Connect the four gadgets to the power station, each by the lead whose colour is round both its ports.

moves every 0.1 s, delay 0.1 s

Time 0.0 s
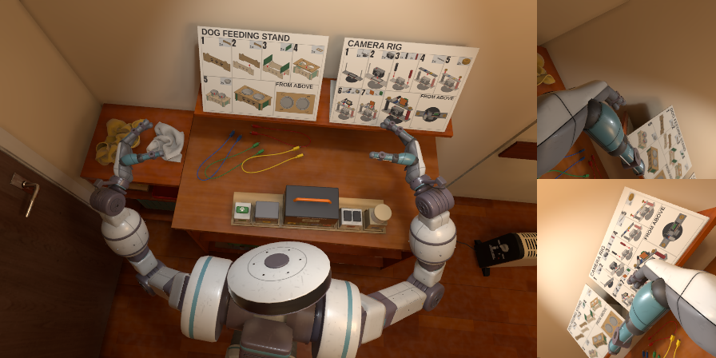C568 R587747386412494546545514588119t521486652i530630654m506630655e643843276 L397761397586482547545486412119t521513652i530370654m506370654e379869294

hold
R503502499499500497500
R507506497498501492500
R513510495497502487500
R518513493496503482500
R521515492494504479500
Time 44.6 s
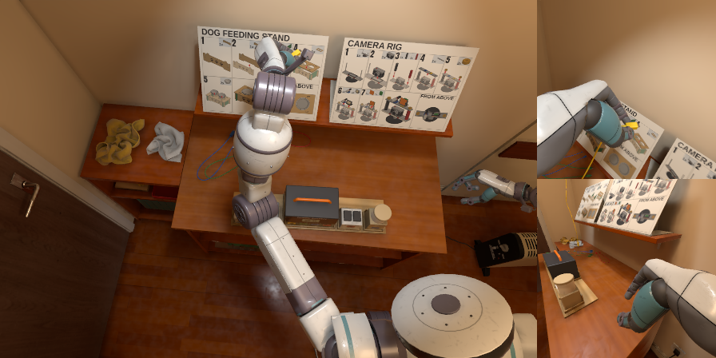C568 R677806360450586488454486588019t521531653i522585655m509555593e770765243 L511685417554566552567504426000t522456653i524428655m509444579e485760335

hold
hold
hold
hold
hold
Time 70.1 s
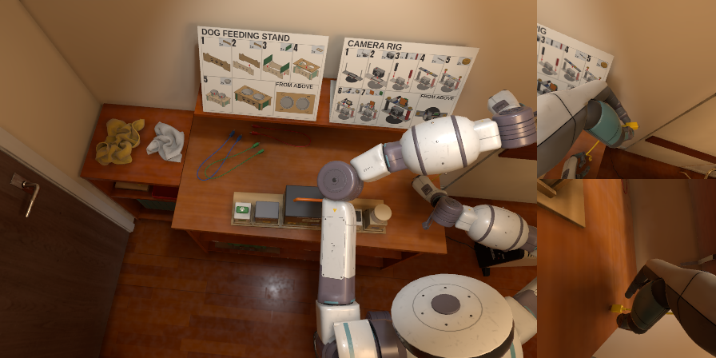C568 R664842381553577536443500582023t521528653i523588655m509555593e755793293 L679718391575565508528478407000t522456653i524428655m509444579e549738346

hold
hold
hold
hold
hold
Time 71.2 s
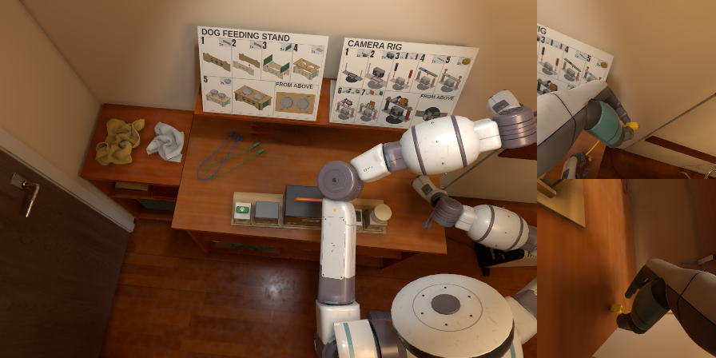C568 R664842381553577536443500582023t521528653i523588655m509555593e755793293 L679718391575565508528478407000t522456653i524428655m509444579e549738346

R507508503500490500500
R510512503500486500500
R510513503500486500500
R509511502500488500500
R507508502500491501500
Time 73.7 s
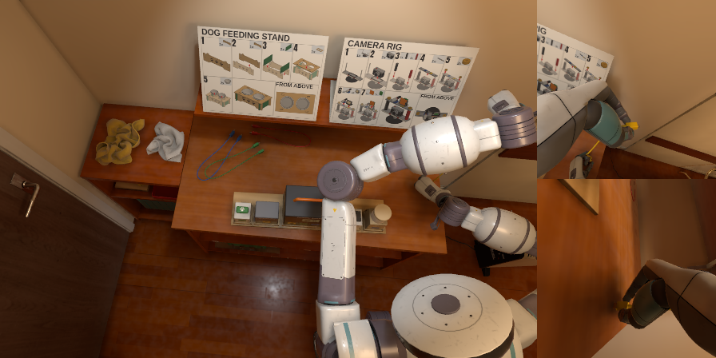C568 R669848384548577543433500574006t522538653i524574655m509555593e760792285 L679718391575565508528478407000t522456653i524428655m509444579e549738346

Rt502519494i503482493m500499496
Rt503526491i504476490
Rm500500496
Rt503526491i504476490m500500496
R500497500m500500496 L498500502
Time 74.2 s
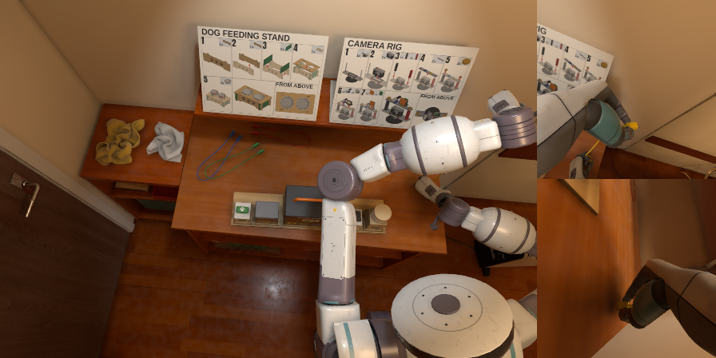C568 R669848384548577543433500574002t521540653i524572655m509554588e760792285 L679718391575565508528478407000t522456653i524428655m509444579e549738346

R500491500t504525491m500500496 L495501505501501500500e493500500
R500481500499501501500 L492503509502502499500
R498473500497502503500m500500496e501487503 L489504512503502499500
R496469500493503507500 L485505517504503500500
R493471500488506512500m500500497 L481506522505504500500
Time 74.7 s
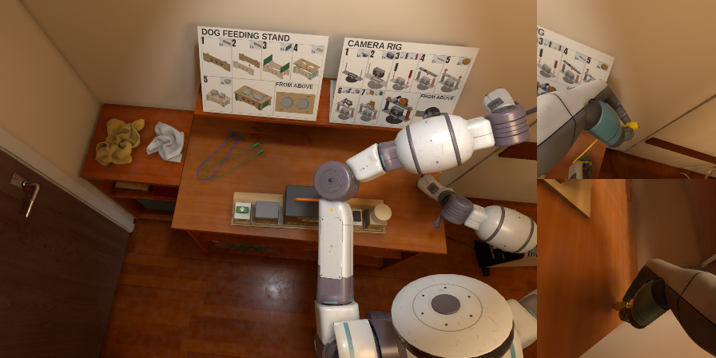C568 R669842384547578541434500575002t521540653i524572655m509554583e760789285 L676719394576565508526480406000t522456653i524428655m509444579e546740347

R492474500485508516500m500501498 L477509527506505500500
R491476500485508518500 L474510531506506499500
R491476499485508519500i505475490m500501499 L472510531506506499500e473520503
R492476499486508519500 L471510529507506498500e471519501
R492476499486508520500 L469509525507506498500
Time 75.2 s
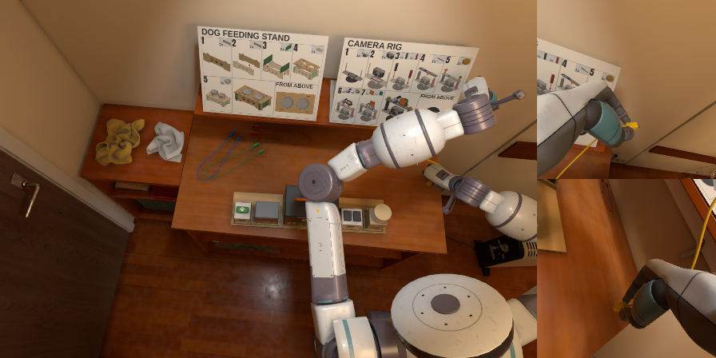C568 R664829383527595517443502582003t521540653i526572655m509555579e759784288 L665723408577564507518489402000t522456653i524428655m509444579e535748348

R492477499487508520500 L466509522506506498500
R491474499487510520500 L463509518506505499500
R489469498488512519500 L461508514506505499500
R486462495490513518500 L460507510505505498500e465519494
R482456493493515515500 L459507509505505498500e466519493
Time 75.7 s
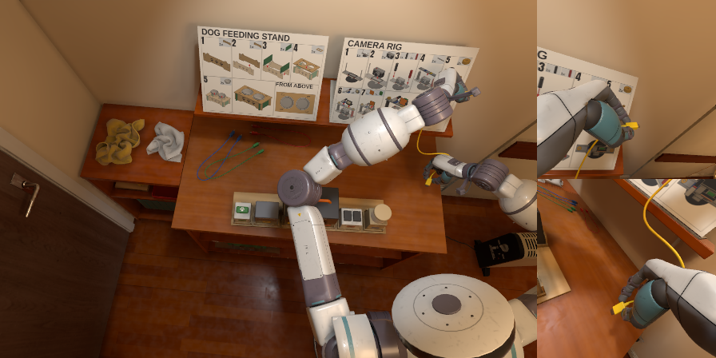C568 R657814381490599492459504591000t517543652i534569655m509556579e759781288 L646728419579561506507501400000t522456653i524428655m509444579e516761347

R480452492495516512500t507523492 L459507508505505498500e465519491
R479450493496516510500e494486513 L459507509505505499500
R479452493496515510500 L460508509504505499500
R480452493497515510500 L463507509504505498500
R482459492497514509500 L468507508504504498500
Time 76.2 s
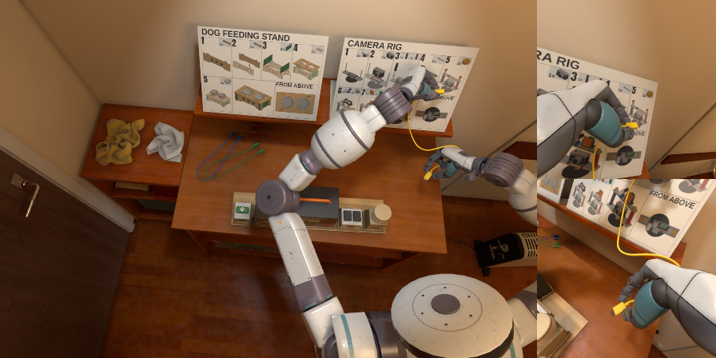C568 R646790377468594490485505599000t515543651i534569655m509556579e757776294 L625731423581559505498510400000t522456653i524428655m509444579e500770342

R485465494498512507500 L474505506503503499500
R491477496499508505500 L483503504502502499500
R496488498 L492501502
L499501500500501500500
hold
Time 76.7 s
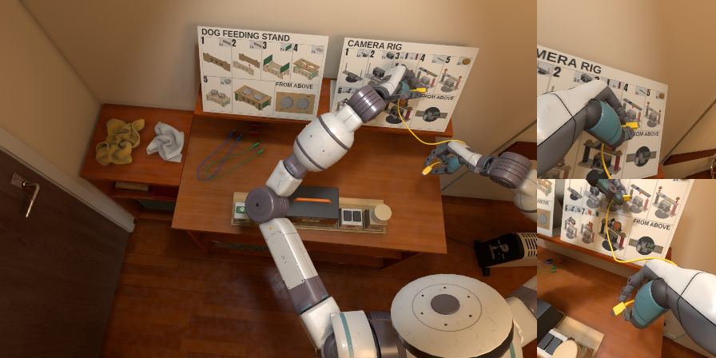C568 R640777375458590494499507600000t515543651i534569655m509556579e755773298 L616733426582557504495514401000t522456653i524428655m509444579e495775340

hold
hold
R504511502500497498500 L507498499499499500500
R509522504500493495500 L517497497498498501500
R516535506501488493500e506506488 L528495494497497502500
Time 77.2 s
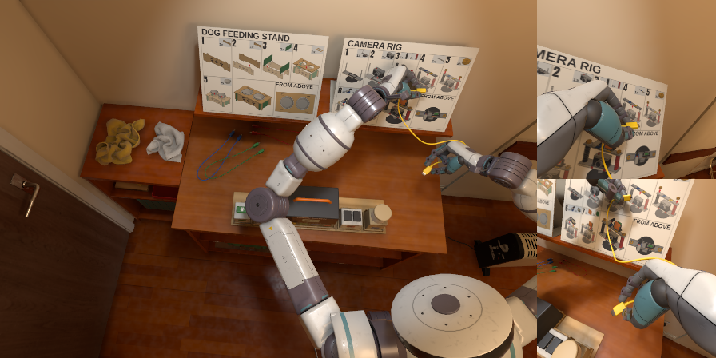C568 R640778375459591493497507600000t515543651i534569655m509556579e755774297 L616733425582557503495513401000t522456653i524428655m509444579e496774341

R519542508503486492500 L535494492496496502500
R521547508503485491500 L538493491496495501500
R520548507504484490500 L540492491496495501500e526479509
R520548508505484489500 L540493491495495502500
R520548507506484488500e505507489 L540492491495495502500
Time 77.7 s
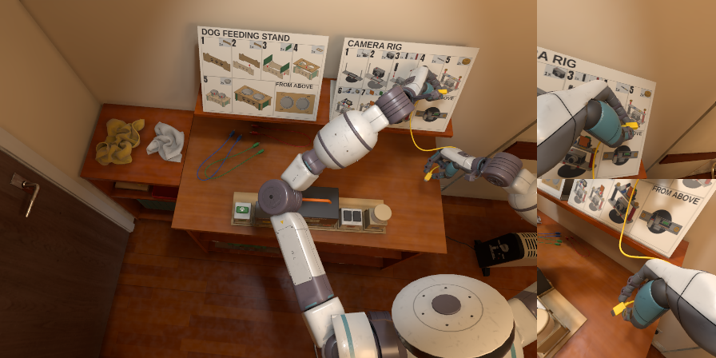C568 R650799378475596488474505597000t515543651i534569655m509556579e758779291 L633730422581559505501507400000t522456653i524428655m509444579e507767345

R518543506507485486500e504504492 L541492490495495502500
R516538504509487483500 L540492489495495501500
R512531503511489481500 L539491485495494501500
R509526501513491480500 L536492483494494501500
R507522501514491480500 L534490477494494501500
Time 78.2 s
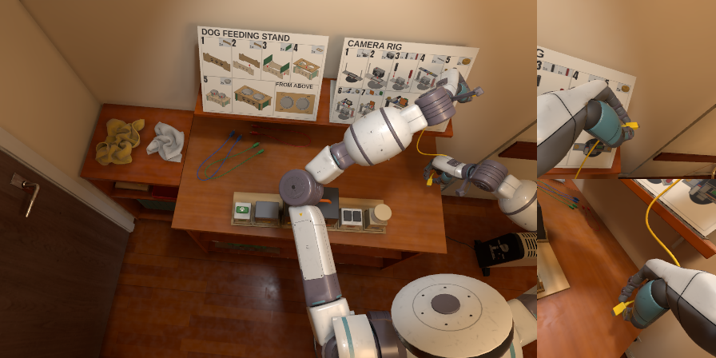C568 R660821381503600498452503588000t515543651i534569655m509556579e759782288 L653726416579562506510497401000t522456653i524428655m509444579e524756348

R507522500514492481500 L531490474494494502500e527475499
R508523501514492481500 L529490471494494502500
R509523501515492481500 L527490470493494501500
R508524500515492482500 L526491471493494501500
R508525500515493483500 L523491473494495501500
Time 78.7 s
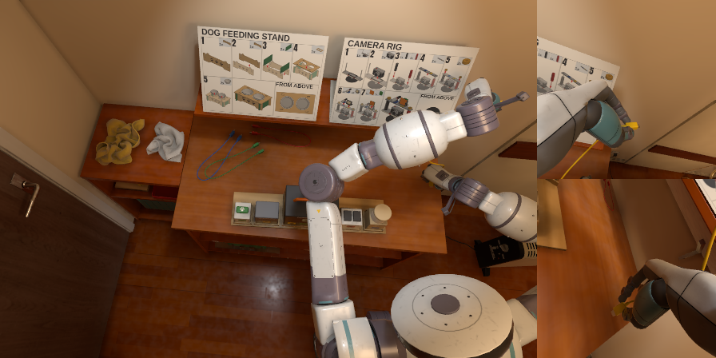C568 R666832383535591524440501580000t515543651i534569655m509556579e759785287 L669721403577564507521487403000t522456653i524428655m509444579e538745348

R506528500512494487500 L519493478495496501500
R504530500508496492500e501508495 L515495483496497500500
R502526500 L511496488497497500500
R501519501 L507497491498498500500
R500511500500500500500 L504498495
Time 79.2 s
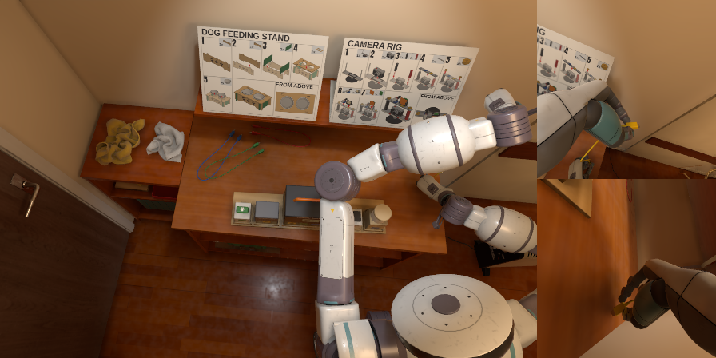C568 R669845384548577543433500575000t515543651i534569655m509556579e760790285 L678718392576565508528479406000t522456653i524428655m509444579e548739346

hold
hold
hold
R500501500t509520494i494479491m500500501
Rt508506499i492495497m500499506 L500500499
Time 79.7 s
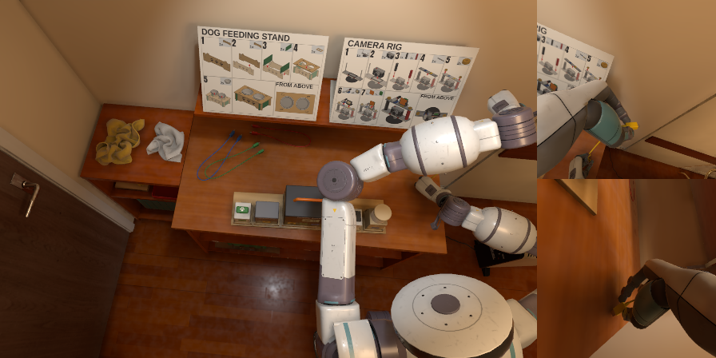C568 R669848384548577543433500575000t515543651i534569655m509556579e760791285 L679718391576565508528478407000t522456653i524428655m509444579e549738346

Rt507491501i491510499m500498510
R500499500t507487502i495516500m500500508
Rt505487501i496516500m500500508
R500499501i498510500m500499504
Rt500498500i499502500m500500503
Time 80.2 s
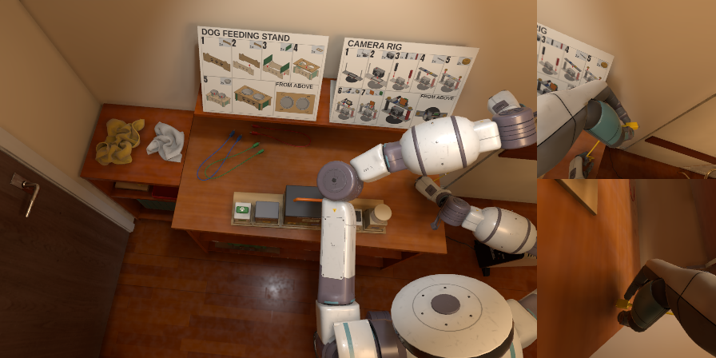C568 R669848384548577543433500575021t522529653i522587655m509554591e760791285 L679718391576565508528478407000t522456653i524428655m509444579e549738346

Ri500499500
hold
hold
hold
hold
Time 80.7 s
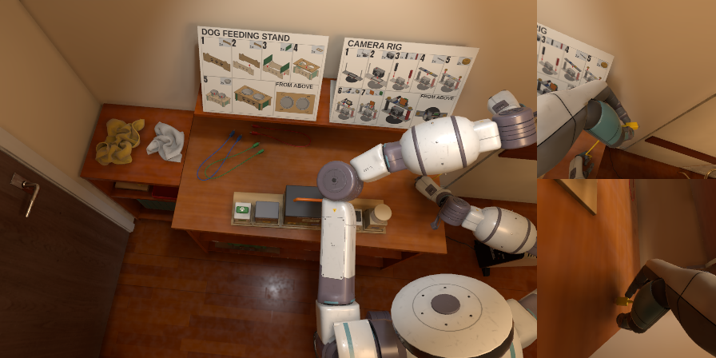C568 R669847384548577543433500575022t522528653i522588655m509554593e760791285 L679718391576565508528478407000t522456653i524428655m509444579e549738346

hold
hold
hold
hold
hold
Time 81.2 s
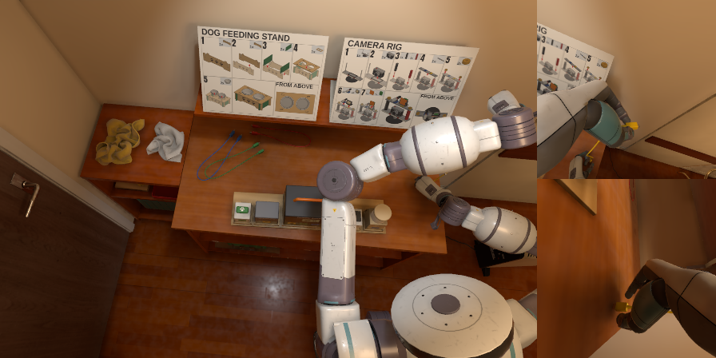C568 R669847384548577543433500575022t522529653i522588655m509554593e760791285 L679718391576565508528478407000t522456653i524428655m509444579e549738346

hold
hold
hold
hold
hold
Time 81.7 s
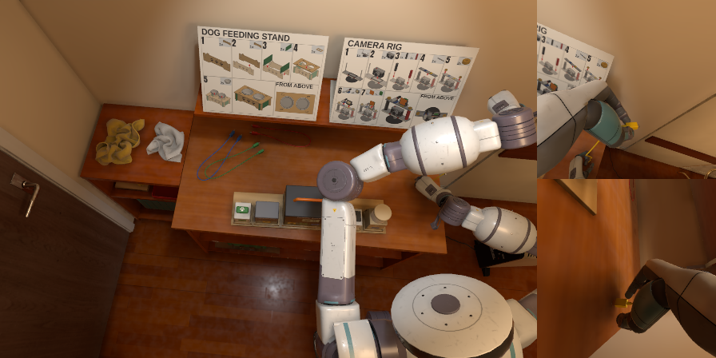C568 R669847384548577543433500575022t522529653i522588655m509554593e760791285 L679718391576565508528478407000t522456653i524428655m509444579e549738346

hold
hold
hold
hold
hold
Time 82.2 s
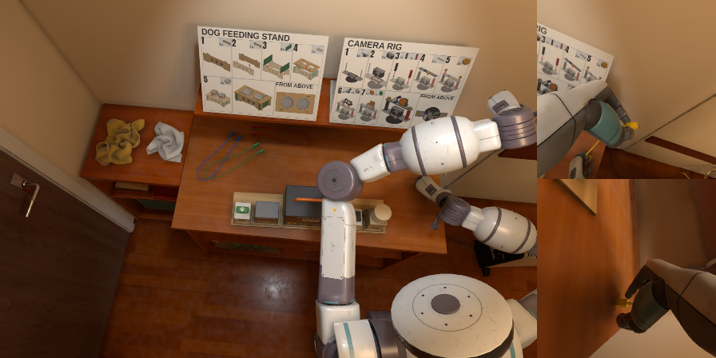C568 R669847384548577543433500575022t522529653i522588655m509554593e760791285 L679718391576565508528478407000t522456653i524428655m509444579e549738346

hold
hold
hold
R499502501500496500500t500503500i500498500
R498504502500493500500t500505500i501495500
R499504501500494500500t500505500
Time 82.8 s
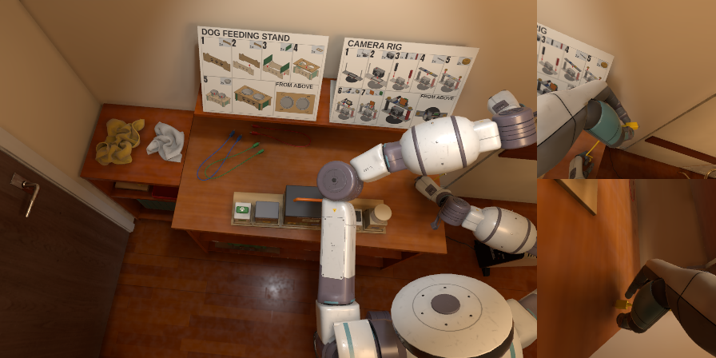C568 R669848384547577543432500574021t522529653i522587655m509554593e760791285 L679718391576565508528478407000t522456653i524428655m509444579e549738346

Rt500505500i501495500
Rt499504500i500496500
Rt500504500i500496500
Rt500504500i500496500
Rt500505500i500496500
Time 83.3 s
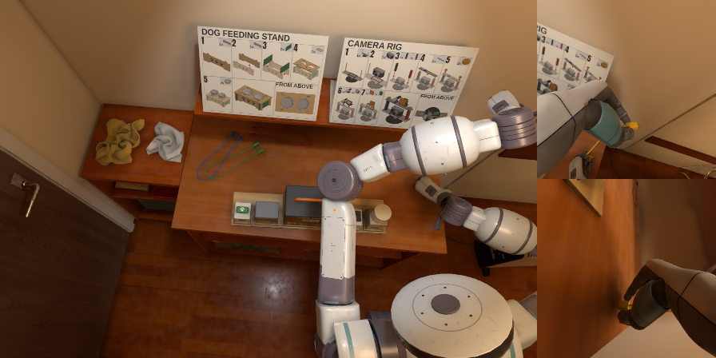C568 R669849385545577546428500570010t521537653i523580655m509554593e760790283 L679718391576565508528478407000t522456653i524428655m509444579e549738346

Rt500505500i501496500
Rt500505500i501495500
Rt500502499i500498499
Rt500506498i500494498m500500498
Rt501510497i501490497m500499496
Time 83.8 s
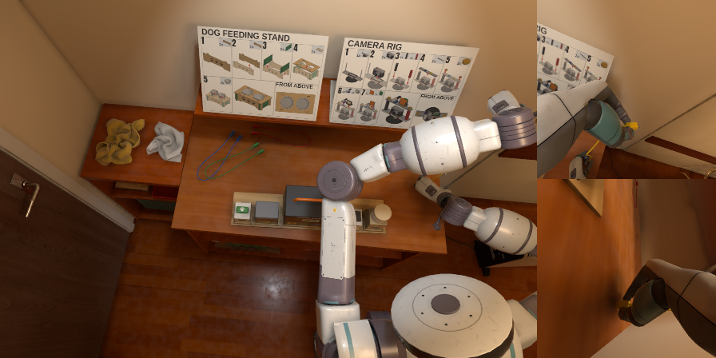C568 R669849385545577546428500570004t522541654i524576655m509554593e760790283 L679718391576565508528478407000t522456653i524428655m509444579e549738346

Rt501511497i502489497
Rt501511497m500500496
Rt501512497i502489497m500500496
Rm500500496
Rm500500496
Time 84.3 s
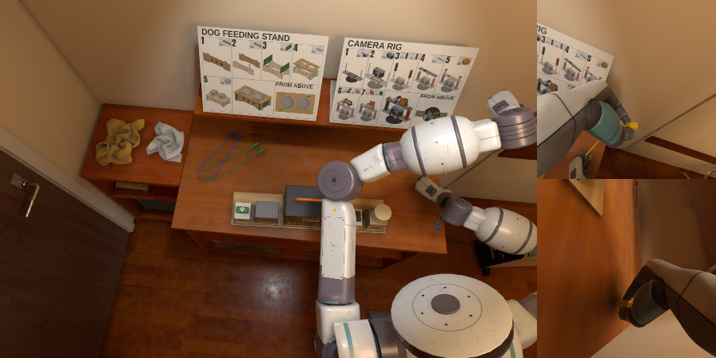C568 R669849385545577546428500570002t521542653i524575655m509554586e760790283 L679718391576565508528478407000t522456653i524428655m509444579e549738346

hold
R500497500m500500496 L498501502
R500491500 L496503504502501500500e492499500
R500481500t502511497m500501497 L493504506503502501500e489504501
R499472499500499500500 L491505506504503501500e489507502
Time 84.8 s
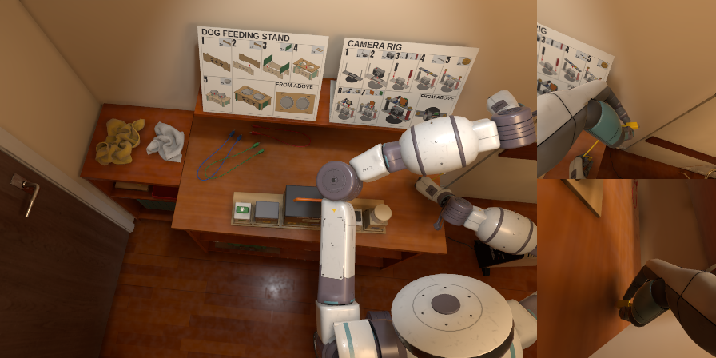C568 R669847384545577546428500570002t521542653i524575655m509554581e761790283 L678718392576565508528479406000t522456653i524428655m509444579e548738346

R499463497 L488507509505504501500e485512503
R498455494499497500500 L486510512506505501500e480514503
R498448493498496500500 L482512516508507501500e475516503
R497446492498496500500 L478514518510508500500
R497446492498496500500m500501499 L476515519511508500500
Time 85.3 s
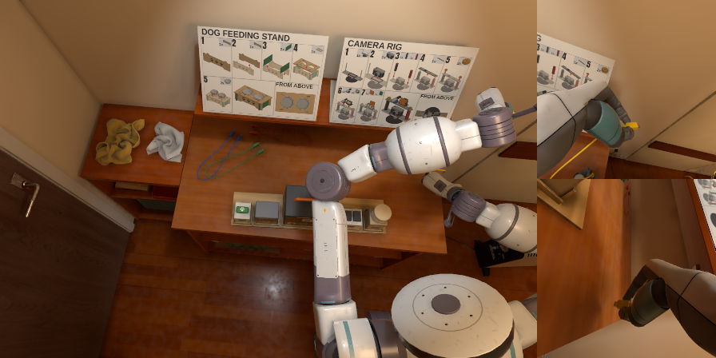C568 R668828383543577547426500567003t522542653i524575655m509555580e762783281 L672722397575566509521489403000t522456653i524428655m509444579e540744348

R497447492498496500500 L475517521511508500500
R498447492498496500500 L476517521511509500500
R497447492498496500500e498483505 L476517521511509499500
R497446493498496500500 L475516520511509499500
R497446493498496500500 L475516520511509499500e470526496
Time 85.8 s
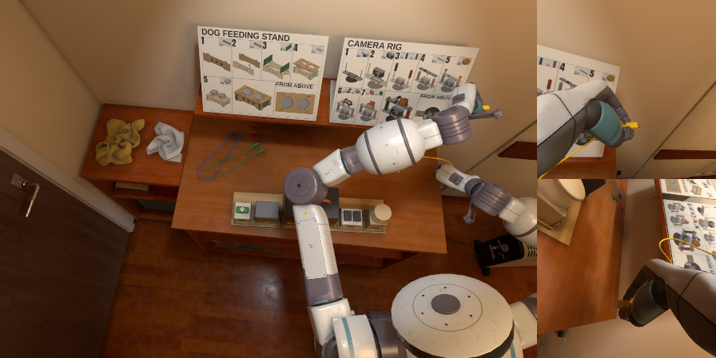C568 R666801379539579548421502561003t522542653i524575655m509556579e763776281 L660730407576564510506508401000t522456653i524428655m509444579e524757348

R497447492498496501500 L476516519510509498500e471526495
R498447492498496500500 L479515518510508498500
R498452493498497500500 L482512516508506498500
R498461494498498500500e494486512 L486509513506505498500
R499475497498498500500 L490506508504504499500
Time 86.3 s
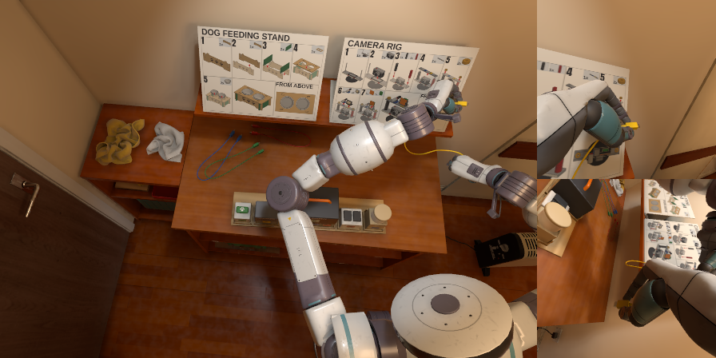C568 R664774375535580548417503555003t522542653i524575655m509556579e761769286 L649738417579561510492526404000t522456653i524428655m509444579e511769346

R500488499 L495504504
R500497500500500500500
hold
hold
hold
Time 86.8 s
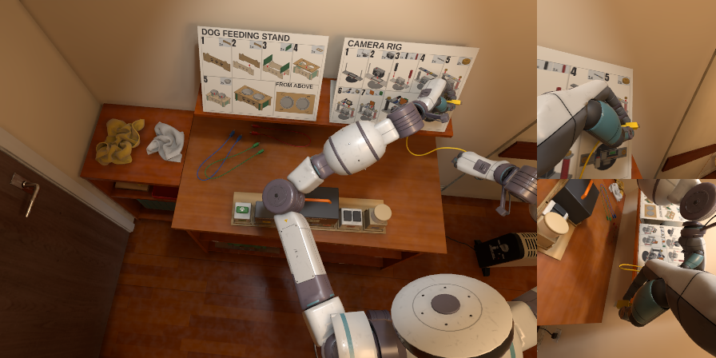C568 R664768374534581548416504554003t522542653i524575655m509556579e760766288 L647740419579560509489529405000t522456653i524428655m509444579e509772346

B498502501
B494505503
B489509505
R499499498 B485513508
B480517510
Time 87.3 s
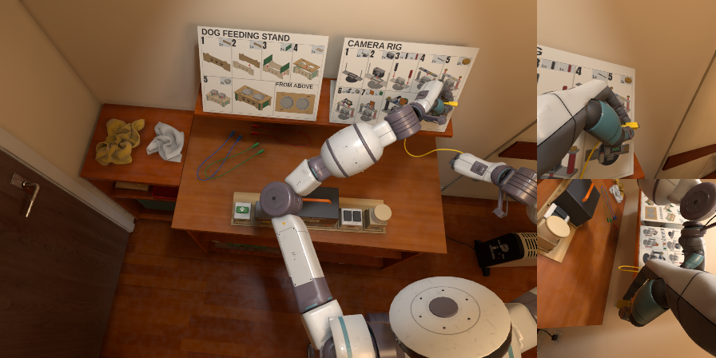C568 R661768372534581548415504553003t522542653i524575655m509556579e757766287 L643740417579560510490529405000t522456653i524428655m509444579e506772343

B476520512
B472523513
B469526515
B465529517
B462532519
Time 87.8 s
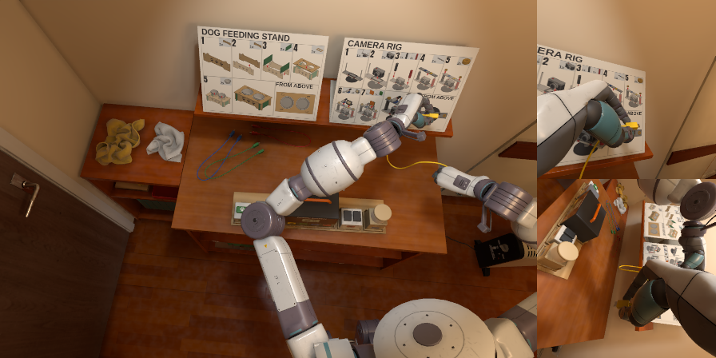C568 R643768360532581550413504549003t522542653i524575655m509556579e745767280 L623740404579560514494529404000t522456653i524428655m509444579e491772326

B459534520
B456536521
B454538522
B452539523
B452540523
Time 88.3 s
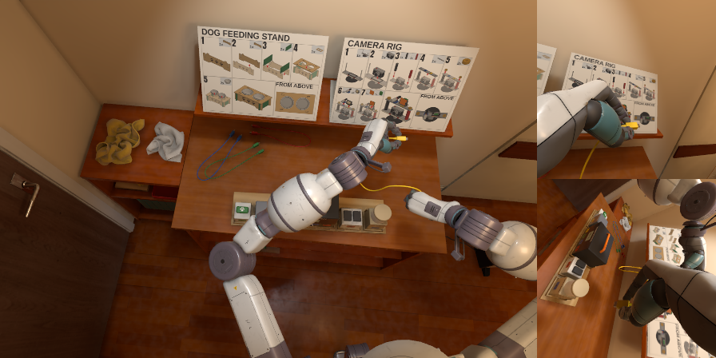C568 R616768340528581552410504542003t522542653i524575655m509556579e724766268 L592740382578560520502529404000t522456653i524428655m509444579e468772295

B451540524
B450540524
B450540524
B451540524
B452540524
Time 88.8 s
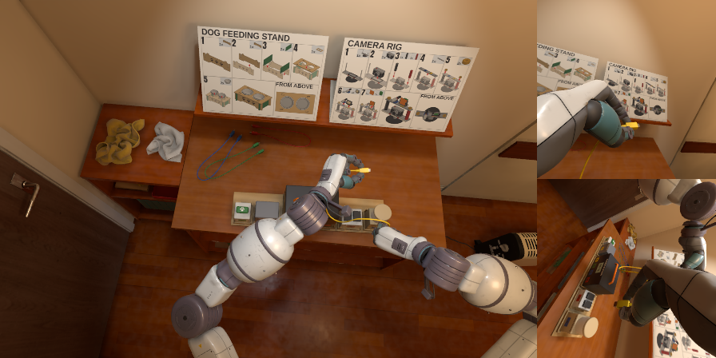C568 R586768314524581554406504535003t522542653i524575655m509556579e700766252 L560740354576560526510529405000t522456653i524428655m509444579e443772257

B453539523
Rt503511497 B455537521
B458535520
B460533519
B463530518
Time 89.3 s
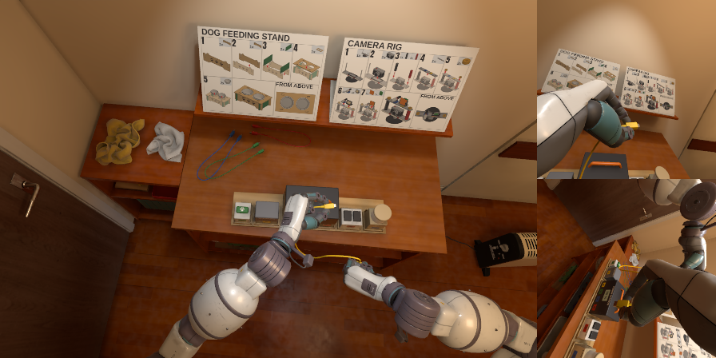C568 R561768288519581556404504527003t523542653i524575655m509556579e679766235 L532739326574560532517529406000t522456653i524428655m509444579e423772220

B466528517
B470525515
B474522513
B479518511
B483515509
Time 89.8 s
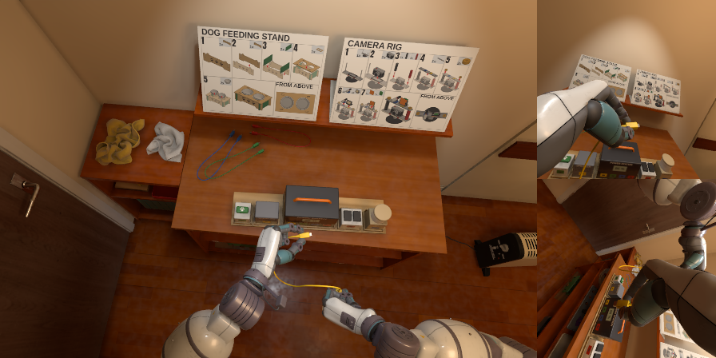C568 R545768269516581557403504522003t523542653i524575655m509556579e666766222 L514739306572560536522529407000t522456653i524428655m509444579e410772192

B487511506
B491507504
hold
hold
hold
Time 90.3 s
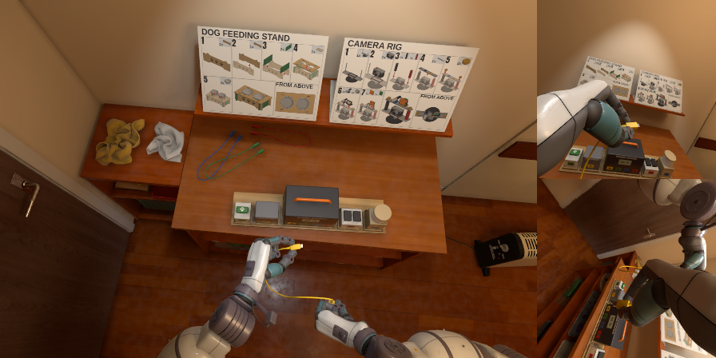C568 R541768263515581557402504521003t523542653i524575655m509556579e661766217 L508739299571560537524529407000t522456653i524428655m509444579e406772182

hold
hold
hold
L500499499
hold
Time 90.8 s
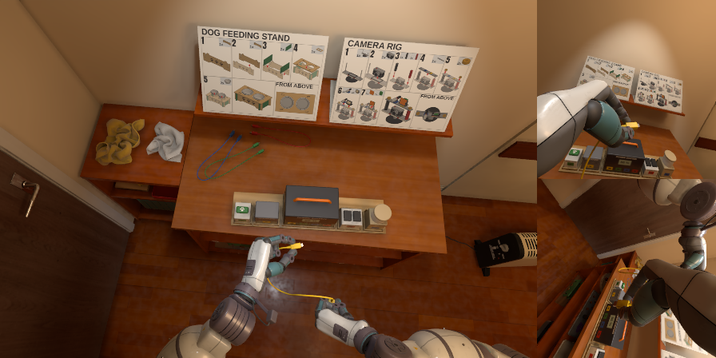C568 R541768263515581557402504520003t523542653i524575655m509556579e661766217 L509739299571560537524529407000t522456653i524428655m509444579e406772182

hold
hold
hold
hold
hold
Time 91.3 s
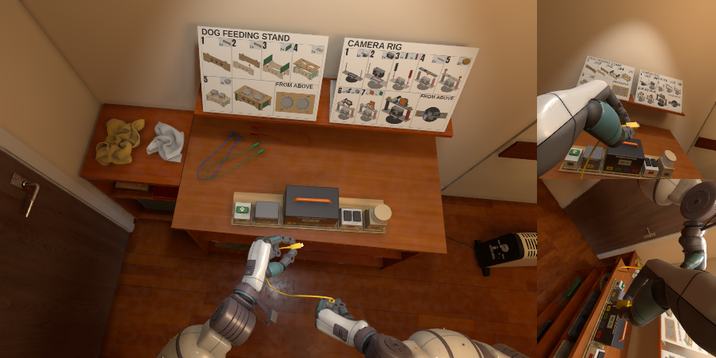C568 R541768263515581557402504520003t523542653i524575655m509556579e661766217 L509739299571560537524529407000t522456653i524428655m509444579e406772182

R496506505496503503500 L498510502499496500500
R491512510493506506500t500511497 L496522504498491500500
R486519515489509510500 L494536507497486500500
R483523519487510513500 L493544509496483500500e503518502
R482526520485511515500 L493549509496481499500e505519503
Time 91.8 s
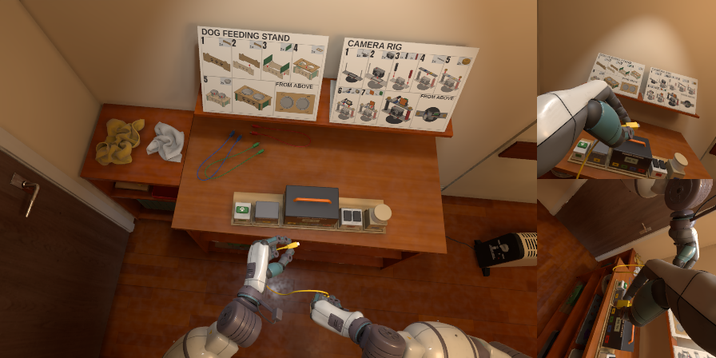C568 R537773267512588546405497530003t522542653i524575655m509556579e659768218 L506749301566561544536526411000t522456653i524428655m509444579e406776182

R484527520486511516500 L493550509496480499500e510520506
R487530520486510517500 L493551510495479499500e512521507
R490535520487510517500 L494550510495479499500e516522509
R495542519486510516500 L494550510495479499500e518522510
R498546518487509516500 L493551510495479499500e520522510
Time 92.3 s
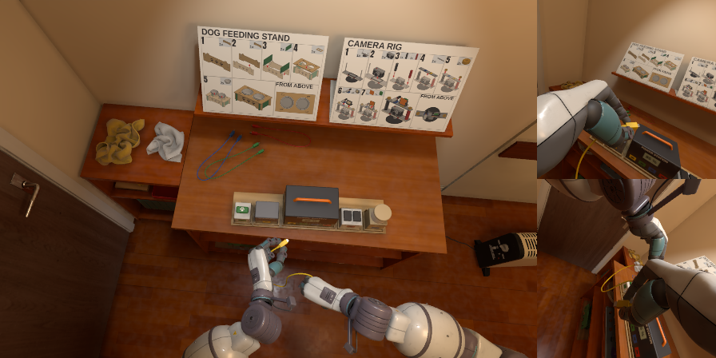C568 R529789276492597522415482549003t522542653i524575655m509556579e659775219 L502774307549564560565519427000t522456653i524428655m509444579e410787185

R501550517487509516500 L492551511496479498500e522522511
R502551517488509516500 L493551511496480498500e524522511
R503552517488508517500 L494551511496480498500e526522511
R503552517489508518500 L493551511496479498500e528521511
R503553516490508518500 L493551511496479497500e530521511
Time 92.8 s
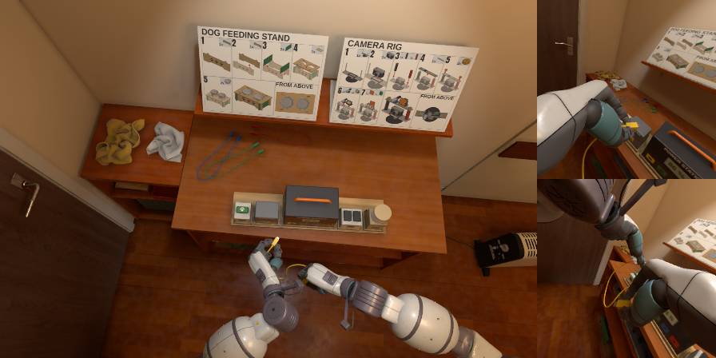C568 R528814284468595503430474566003t522542653i524575655m509556579e665782212 L497800312529566569587511452000t522456653i524428655m509444579e421798189

R503553515491508518500 L493551511496479497500e532521511
R503553516492507519500 L493551512497479497500e534521510
R503551515492507519500 L493550511497480497500e534520509
R502544513494506516500 L495542509498484497500e529517506
R502535510496504512500 L496533506499488498500e522513504
